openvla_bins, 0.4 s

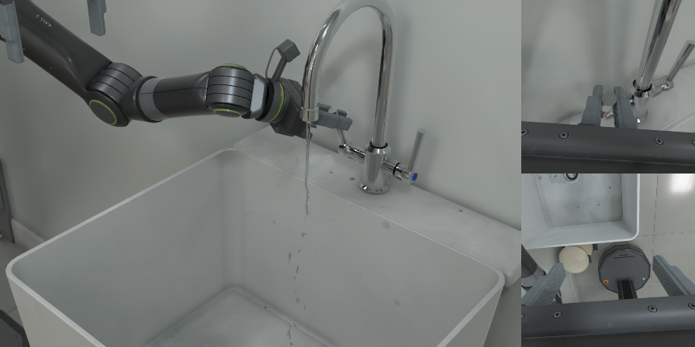R -251 -168 922, -1 85 53, -67 39 -64, 110. L 133 -89 1234, 86 18 48, 31 57 -76, 13. Camera 1543, 1 -85 -53

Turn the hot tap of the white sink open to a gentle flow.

128 128 128 128 128 128 255 127 128 128 128 128 128 93
